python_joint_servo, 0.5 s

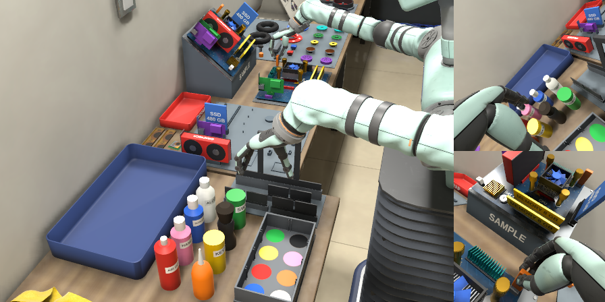R joints 51 67 -13 59 110 -77 12, 633 -482 61, 1 32 -95, 100 5 3, 3, tips 13 32 104, 19 48 105, 3 47 105. L joints 70 129 -46 123 -90 66 -173, 424 407 234, -6 0 -100, -100 -1 6, 81, tips 13 10 103, 18 -89 104, 3 -90 105. Torso joints 157. Base. Camera 216 1151 841, 30 -76 -58, -94 -34 -4
right.servo_j([0.884, 1.168, -0.235, 1.028, 1.922, -1.336, 0.213])
right.gripper.move(0.003)
right.move_thumb(0.013, 0.032, 0.104)
right.move_index(0.019, 0.048, 0.105)
right.move_middle(0.003, 0.047, 0.105)
left.servo_j([1.214, 2.243, -0.805, 2.142, -1.569, 1.157, -3.014])
left.gripper.move(0.081)
left.move_thumb(0.013, 0.010, 0.103)
left.move_index(0.018, -0.089, 0.104)
left.move_middle(0.003, -0.090, 0.105)
torso.move(0.157)
base.move(0.000, 0.000, 0.000)

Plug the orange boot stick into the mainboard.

right.servo_j([0.875, 1.149, -0.234, 1.007, 1.912, -1.320, 0.186])
right.gripper.move(0.000)
right.move_thumb(0.017, 0.066, 0.084)
right.move_index(0.016, 0.025, 0.093)
right.move_middle(0.004, 0.032, 0.097)
left.servo_j([1.211, 2.236, -0.796, 2.139, -1.576, 1.166, -3.011])
